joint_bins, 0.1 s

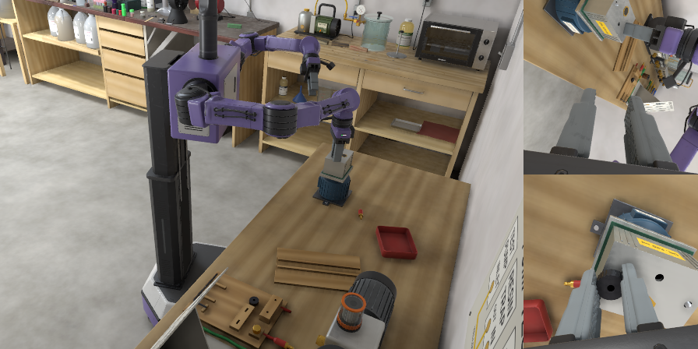R joints 98 23 79 86 67 100 -162, 530 -53 193, 1 -1 -100, -23 97 -1, 24. L joints 152 93 38 128 113 69 23, 415 200 331, 19 -80 -57, 15 -56 82, 30. Torso joints 787. Base. Camera 452 -1417 934, -11 84 -53, 98 17 6

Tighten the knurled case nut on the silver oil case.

126 128 130 128 125 130 165 0 128 128 128 128 128 128 128 82 128 128 128 128
